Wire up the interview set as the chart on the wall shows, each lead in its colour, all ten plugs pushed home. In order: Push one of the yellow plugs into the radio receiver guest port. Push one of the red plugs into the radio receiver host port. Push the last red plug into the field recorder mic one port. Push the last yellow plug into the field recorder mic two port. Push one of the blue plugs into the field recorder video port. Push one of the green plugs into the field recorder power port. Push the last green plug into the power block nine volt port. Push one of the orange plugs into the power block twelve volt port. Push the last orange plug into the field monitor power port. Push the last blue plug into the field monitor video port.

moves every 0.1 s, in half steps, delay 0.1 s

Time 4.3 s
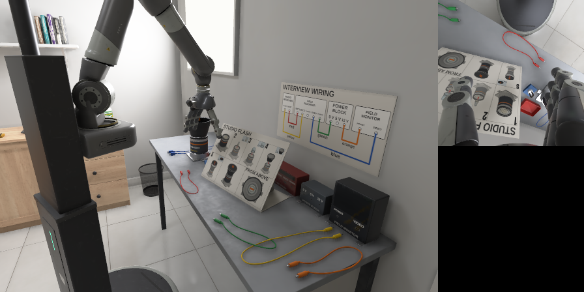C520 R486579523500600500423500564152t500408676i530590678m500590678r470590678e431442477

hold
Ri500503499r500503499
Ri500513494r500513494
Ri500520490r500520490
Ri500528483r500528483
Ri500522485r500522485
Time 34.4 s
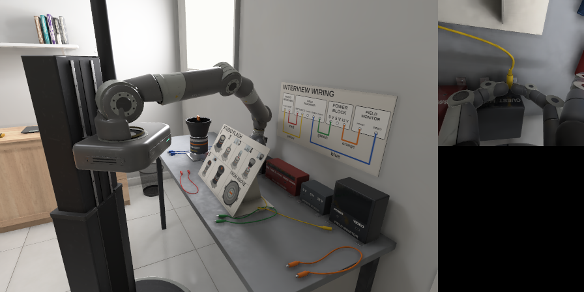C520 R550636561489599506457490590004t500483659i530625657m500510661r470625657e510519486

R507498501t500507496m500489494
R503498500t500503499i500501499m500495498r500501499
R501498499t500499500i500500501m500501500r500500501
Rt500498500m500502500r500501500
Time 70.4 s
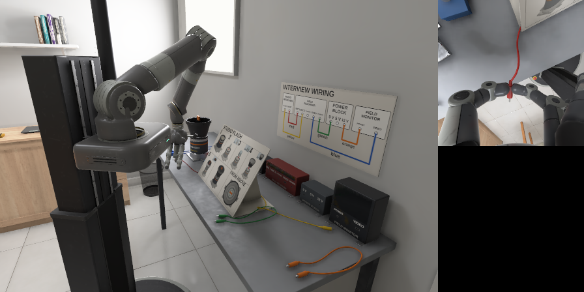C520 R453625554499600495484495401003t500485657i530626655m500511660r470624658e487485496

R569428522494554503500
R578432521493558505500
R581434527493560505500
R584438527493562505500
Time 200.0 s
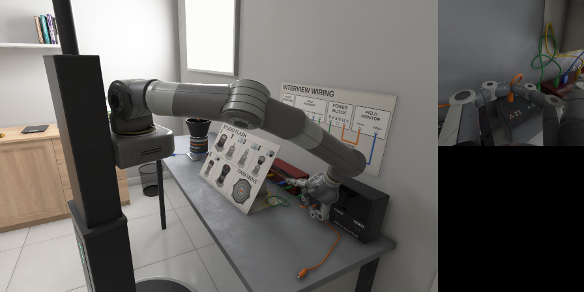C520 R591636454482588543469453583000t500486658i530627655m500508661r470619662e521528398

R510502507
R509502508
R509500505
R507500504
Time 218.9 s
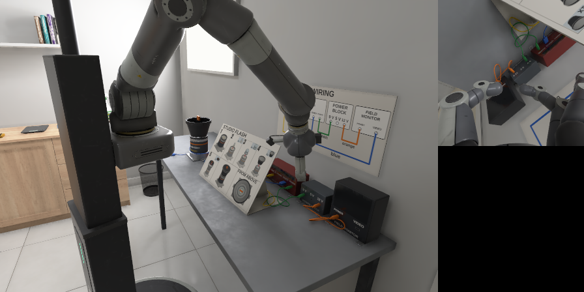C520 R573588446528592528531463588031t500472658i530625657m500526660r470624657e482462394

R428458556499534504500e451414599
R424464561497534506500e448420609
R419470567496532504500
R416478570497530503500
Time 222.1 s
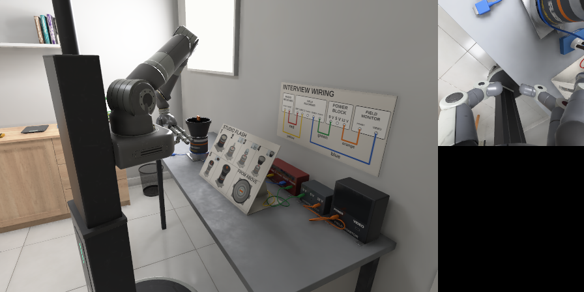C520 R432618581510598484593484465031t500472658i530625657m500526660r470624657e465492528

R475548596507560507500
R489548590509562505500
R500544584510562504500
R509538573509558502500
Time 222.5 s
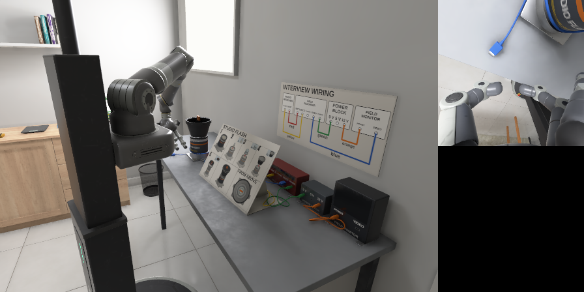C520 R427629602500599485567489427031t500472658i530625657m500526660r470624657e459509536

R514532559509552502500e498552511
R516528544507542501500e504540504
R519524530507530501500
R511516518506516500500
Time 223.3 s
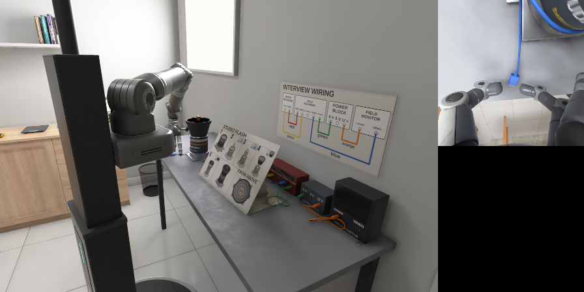C520 R430638615494599492532494405031t500472658i530625657m500526660r470624657e459520538

hold
R510502495502504491500
R521506492503508484500
R524516492505508483500
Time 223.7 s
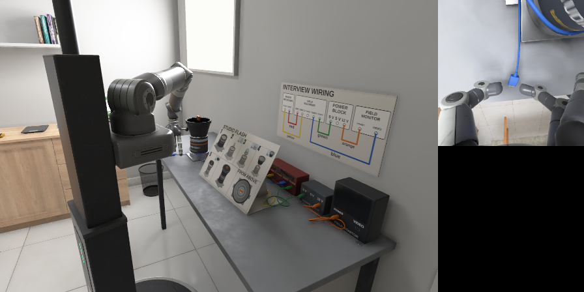C520 R432638615498600493530494405031t500472658i530625657m500526660r470624657e458518538

R521528492503506484500
R511528497
R504522498501500496500
hold
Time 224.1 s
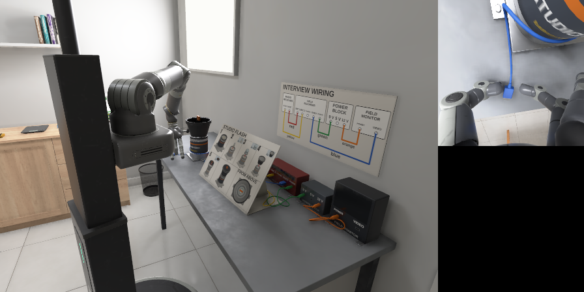C520 R436644613506600495526493404031t500472658i530625657m500526660r470624657e455519539

hold
R500500500
hold
Rt500503500m500496501
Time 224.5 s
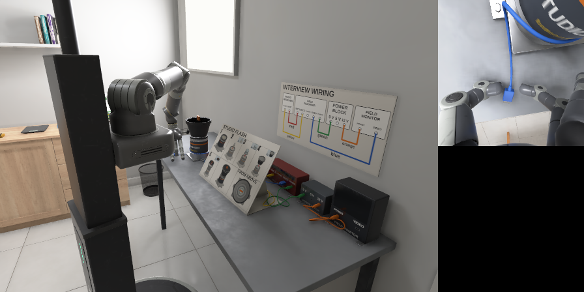C520 R436644613507600495526494404031t500472658i530625657m500526660r470624657e455520539

Rt500504500
Rt500504500m500495500
Rt500504500m500495500
Rt500503500m500495500
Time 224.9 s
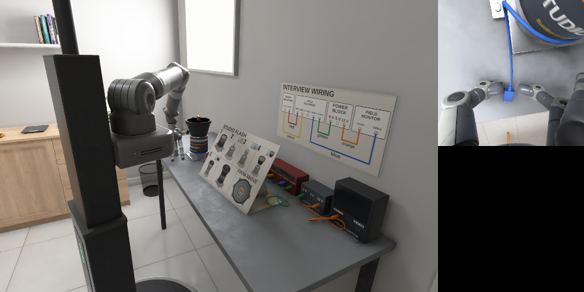C520 R436645613507600495526494404023t500475658i530625657m500522660r470624657e455520539

Rt500503500m500495500
Rt500504500m500495500
Rm500495500
Rt500504500m500495500
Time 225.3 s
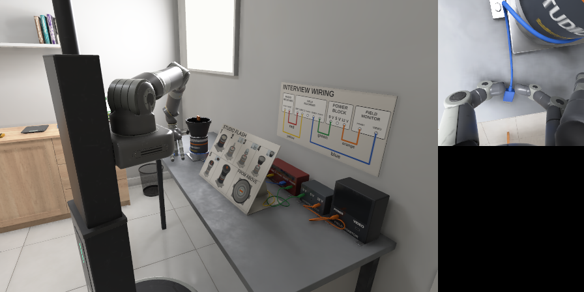C520 R436644613507600495526494404014t500479659i530625657m500516660r470624657e455520539

Rt500504499m500495500
Rt500505499m500495500
Rt500505499m500495499
Rt500505500m500496500
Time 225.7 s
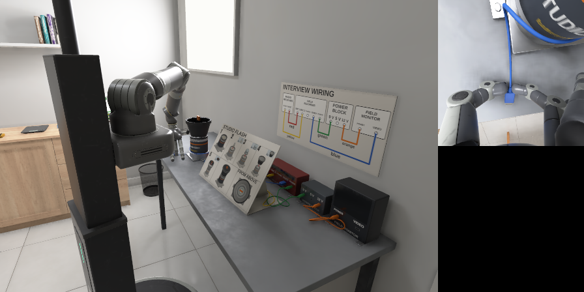C520 R436644613507600495526494404004t500483658i530625657m500510660r470624657e455520539

Rt500504500m500499500
Rt500505497i500497502m500491495r500498502
Rt500503497i500494505m500493496r500496503
Ri500494505
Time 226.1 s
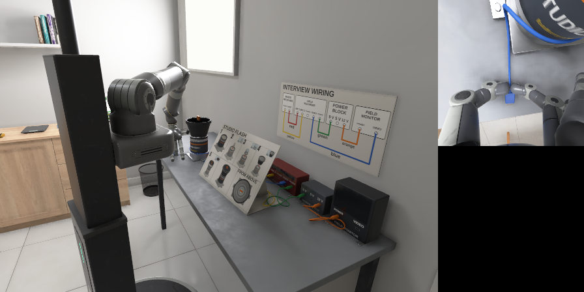C520 R436644613507600495526494404000t500486658i530623658m500508660r470624658e455520539

Rr500497502
Ri500497502r500497503
R500492500r500497503
R500484500
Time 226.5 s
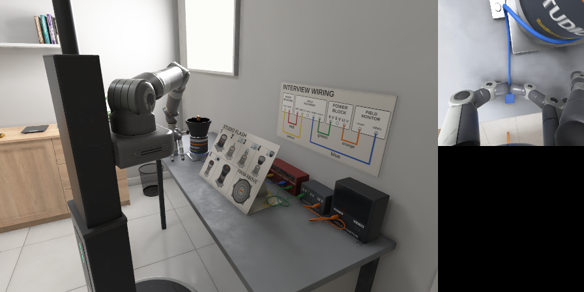C520 R436644613507600495526494404000t500485658i530617663m500508660r470620661e455519539

R500478500r500500499
R499476499
R497472500r500500499
R493474502r500499501
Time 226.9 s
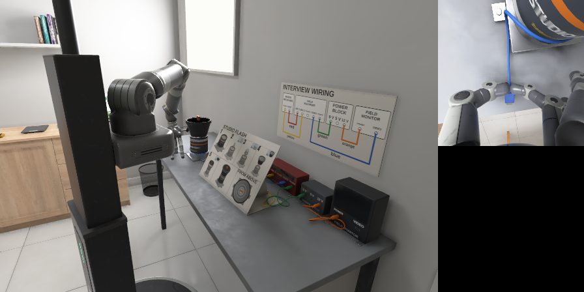C520 R436639613507600495526494404000t500485658i530617663m500508660r470618662e455515538

R490480505
R489488503
hold
hold
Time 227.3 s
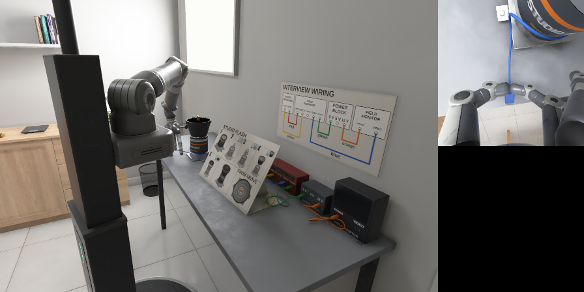C520 R434636614507600495526494404000t500485658i530617663m500508660r470617663e454514538

R500500500
hold
Rt500503499i500506496r500507494
Ri500508494r500510492
Ri500508494
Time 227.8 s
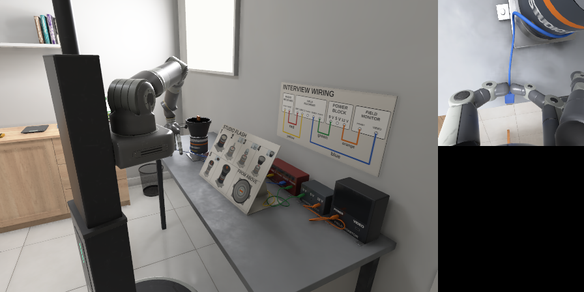C520 R434636614507600495526494404000t500485658i530623659m500508660r470622659e454514538

hold
hold
hold
hold
hold
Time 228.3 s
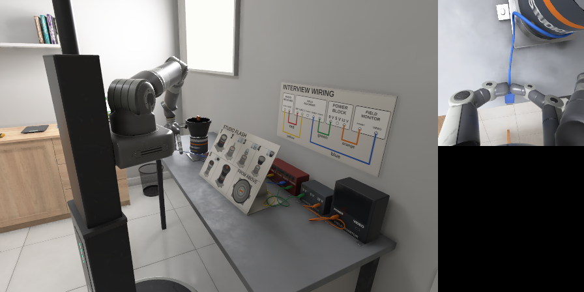C520 R434636614507600495526494404000t500485658i530626656m500508660r470627655e454514538

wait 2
R485488492500496500500
R471476485499490501500e503478494
R464456471499484501500
R467440462500480503500
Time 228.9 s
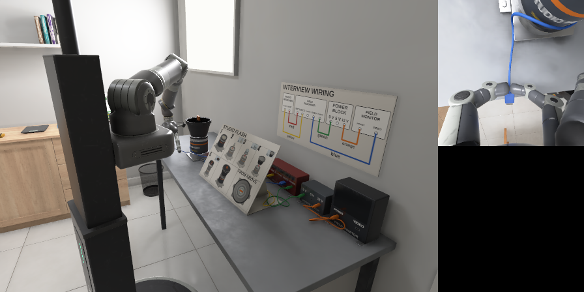C520 R428631611507600495533494406000t500485658i530626656m500508660r470627655e455508537

R476424454499478504500
R488418451499476504500
R496416453499474504500e529426462
R503414455496474504500e532434459
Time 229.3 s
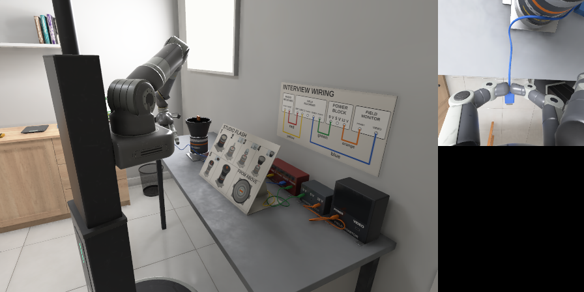C520 R425613601505600497550496413000t500485658i530626656m500508660r470627655e459490529

R512412457494474503500e527434455
R518412459496474502500e524436452
R525412463497472500500e524440449
R531414466499470501500
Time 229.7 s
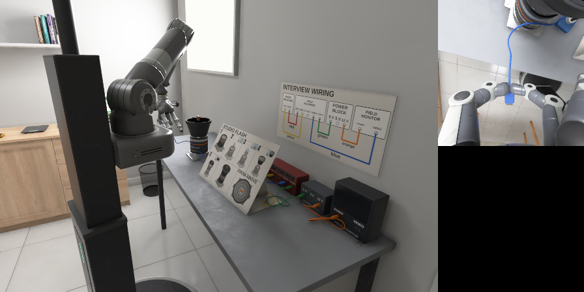C520 R428594592504600497567495426000t500485658i530626656m500508660r470627655e465475518

R535414467497470503500
R538414470496470502500
R541414475497468500500
R547418481497466500500e518462447
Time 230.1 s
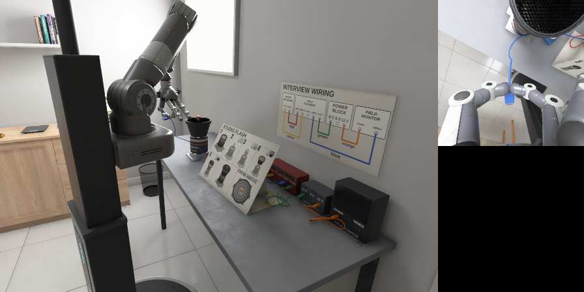C520 R436575585504600498583495444000t500485658i530626656m500508660r470627655e469463505

R556420483497466500500e521470449
R562424488497466500500e519474452
R565428494500464500500e516478458
R568432499500464500500e517484464
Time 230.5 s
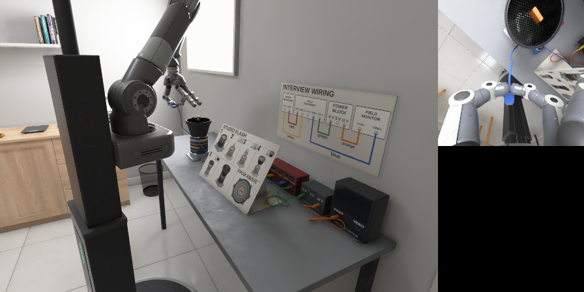C520 R449558582505600499595495469000t500485658i530626656m500508660r470627655e473456493

R577440504497462500500
R583446510497462500500
R584454517499462499500
R587462520500462500500
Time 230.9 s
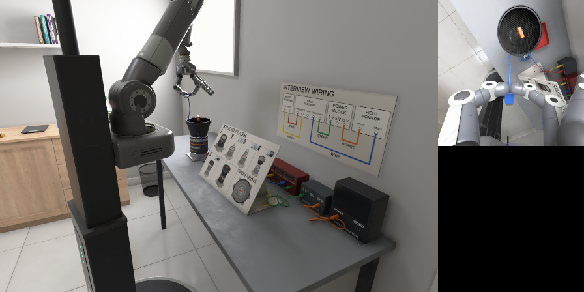C520 R467545584505600500600495498000t500485658i530626656m500508660r470627655e477455488

R588472522500462500500e531520504
R592478526499462499500e533526511
R593486528499460499500e531530517
R592494526500460500500e528532517
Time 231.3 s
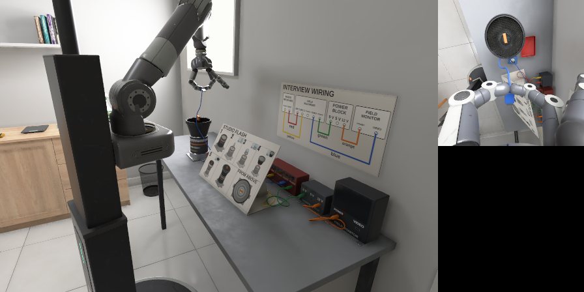C520 R488540590504600501596495528000t500485658i530626656m500508660r470627655e484461491

R589500524500462500500e526534518
R580502521501464499500e524534519
R565506515501470499500
R547506510501478499500
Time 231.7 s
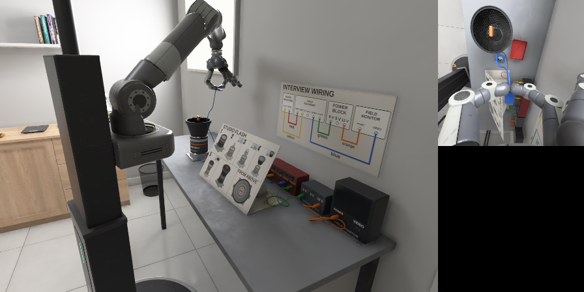C520 R505541594504600502584496553000t500485658i530626656m500508660r470627655e490468495

R524502506501488499500
hold
hold
hold
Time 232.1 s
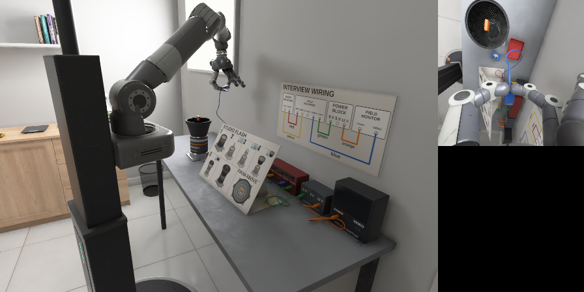C520 R508541595504600503581495558000t500485658i530626656m500508660r470627655e490470495

hold
hold
hold
hold
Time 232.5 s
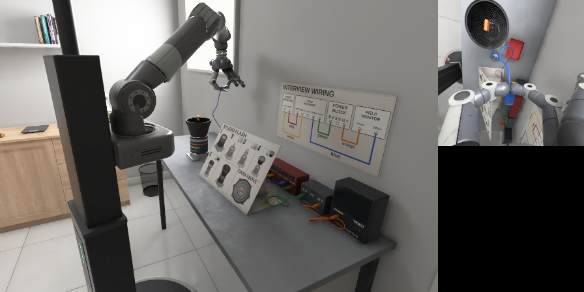C520 R508541595504600503582495558000t500485658i530626656m500508660r470627655e490470495

hold
hold
hold
hold
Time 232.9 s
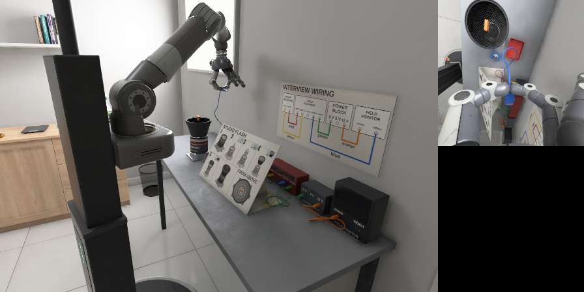C520 R508541595504600503582495558000t500485658i530626656m500508660r470627655e490470495

hold
hold
hold
hold
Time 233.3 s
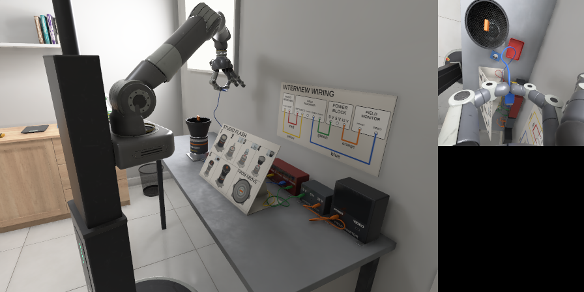C520 R508541595504600503582495558000t500485658i530626656m500508660r470627655e490470495

hold
R512502484
R525502466
R540502447500498500500
R550506432e525480442
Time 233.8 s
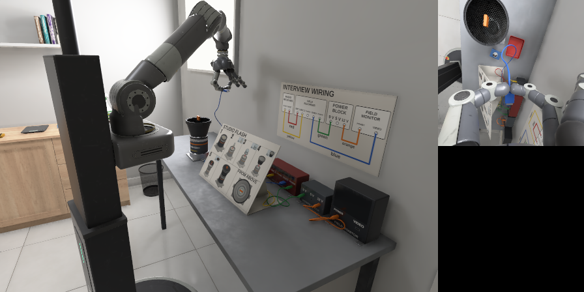C520 R512541590504600503581495558000t500485658i530626656m500508660r470627655e493467489

R557510419500498500500e526480432
R562512410499496501500e520478427
R562512408e516480428
R559512408500496500500e513482429
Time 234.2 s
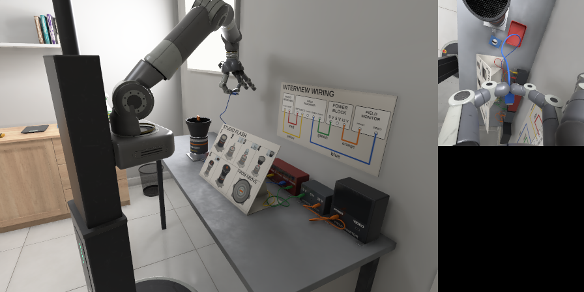C520 R525544572504600503580495560000t500485658i530626656m500508660r470627655e497462473

R559514408e509484430
R559516408499496501500e508488434
R557516406499496501500e505490437
R557518406497496500500e502492438
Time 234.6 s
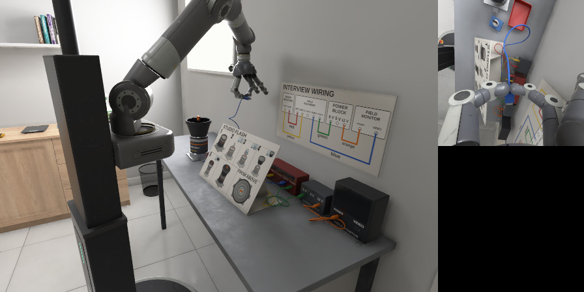C520 R538547551504600503578495563000t500485658i530626656m500508660r470627655e499459457

R556518405499496499500e503494440
R555518407500496500500e503496440
R553518405499494501500e501498445
R554520404e500502446
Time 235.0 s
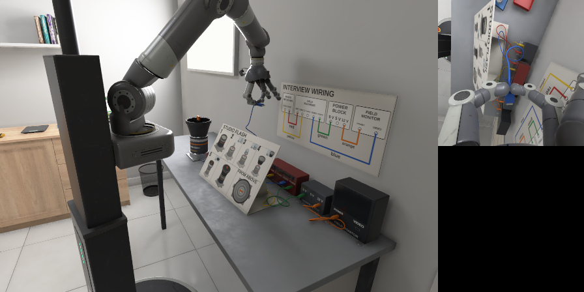C520 R551551530504600504576495565000t500485658i530626656m500508660r470627655e499458443

R553520405499494499500e500504446
R550520405499492499500
R549520404499492501500
R549522404499492501500
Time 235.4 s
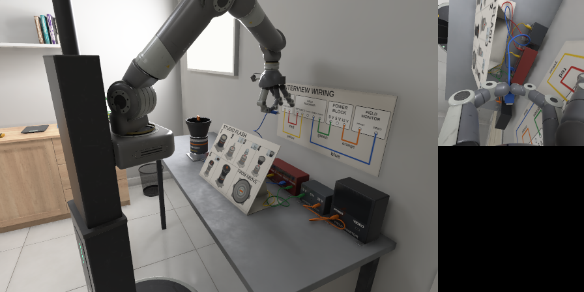C520 R562556508504600503572495569000t500485658i530626656m500508660r470627655e499459432

R547524403500492500500e503514449
R546524401499490499500e503516446
R544524400499486499500
R544526403500484500500
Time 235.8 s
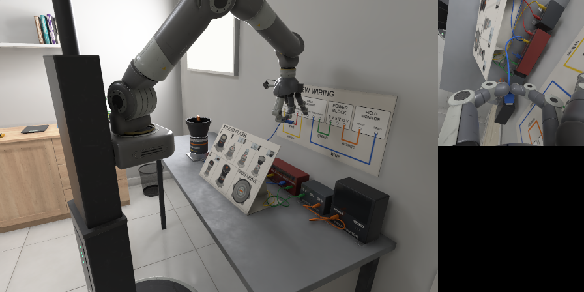C520 R573561486504600503566495575000t500485658i530626656m500508660r470627655e500462420

R542528403500482500500
R540530402499480499500e506526452
R537534402499478499500
R535540402499474499500
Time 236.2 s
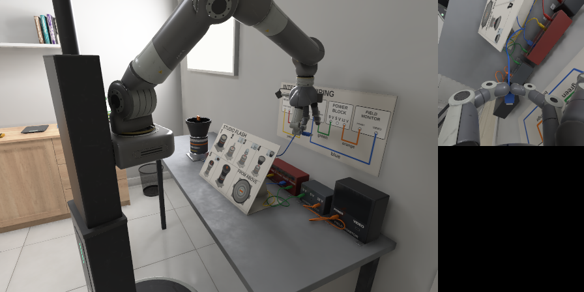C520 R582568464503600504554495584000t500485658i530626656m500508660r470627655e501468410

R530544404499470499500
R526548405499468499500
R524554408499466499500e506544452
R521560411499462499500
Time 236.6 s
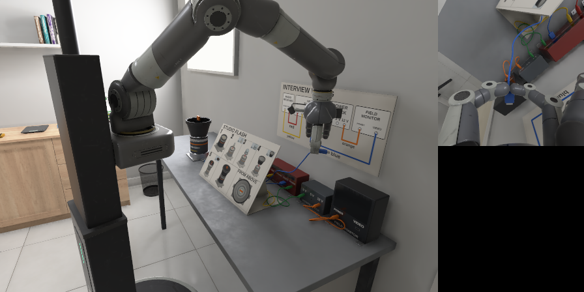C520 R588578443502600504532495595000t500485658i530626656m500508660r470627655e503477400

R518566414499460499500
R517572418498458496500
R515578427498458496500
R515584433498458496500e511564464
